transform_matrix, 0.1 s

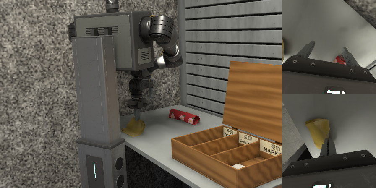R 318 73 82, -1 3 -100, 89 -46 -2, 2. L 582 174 147, 0 5 -100, 99 -17 -1, 90. Base. Camera -1266 -1014 639, 82 54 -21, 54 -84 -6
right matrix: 0.464 0.886 -0.006 0.318 0.885 -0.464 0.034 0.073 0.027 -0.021 -0.999 0.082; gripper: 0.002
left matrix: 0.170 0.985 0.004 0.582 0.984 -0.170 0.052 0.174 0.052 -0.005 -0.999 0.147; gripper: 0.090
base: 0.000 0.000 0.000

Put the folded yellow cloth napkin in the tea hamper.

right matrix: 0.463 0.886 0.003 0.315 0.886 -0.463 0.026 0.073 0.025 -0.009 -1.000 0.098; gripper: 0.000
left matrix: 0.170 0.986 0.004 0.582 0.984 -0.170 0.052 0.174 0.051 -0.005 -0.999 0.147
